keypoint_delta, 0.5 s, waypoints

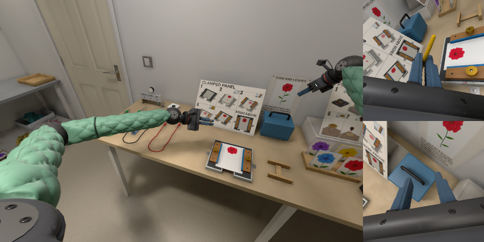R 646 352 749, -14 80 59, 89 -16 43, 40. L 155 480 655, 96 27 10, -13 71 -69, 6. Base. Head 25 35. Camera 660, 0 58 81, 100 0 0

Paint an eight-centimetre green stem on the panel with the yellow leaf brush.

R500499500 L561526399496491446501500436 B500500500
